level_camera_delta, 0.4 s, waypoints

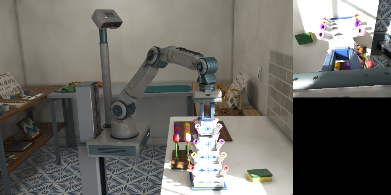R 242 393 1256, 0 100 0, -100 0 6, 29. Base. Camera 1608, -1 23 97, 100 4 0

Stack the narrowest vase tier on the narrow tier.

R500510500500500500471 B500500500
